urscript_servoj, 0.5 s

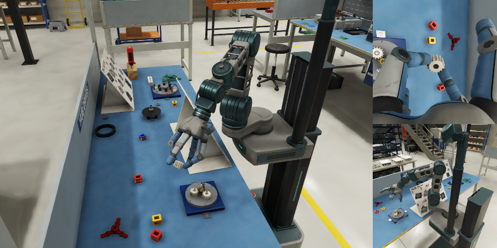R joints -25 -22 -16 133 7 24 82, 505 337 1053, 51 39 -77, 73 -67 15, 25, tips 0 -22 156, 97 0 156, 0 22 157, -98 0 156. Torso joints 579. Base. Camera 637 1058 1656, -18 -83 -53, -98 21 0
servoj([-0.4433, -0.3882, -0.2843, 2.3269, 0.1253, 0.4137, 1.4253])
rq_move(215)
set_thumb([0.000, -0.022, 0.156])
set_index([0.097, 0.000, 0.156])
set_middle([0.000, 0.022, 0.157])
set_ring([-0.098, 0.000, 0.156])
set_torso([0.579])
set_base([0.000, 0.000, 0.0000])

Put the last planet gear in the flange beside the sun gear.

servoj([-0.5304, -0.3850, -0.2362, 2.1480, 0.0723, 0.9256, 1.5724])
rq_move(238)
set_thumb([0.000, -0.009, 0.150])
set_index([0.098, 0.000, 0.156])
set_middle([0.000, -0.001, 0.145])
set_base([0.000, 0.000, -0.0003])
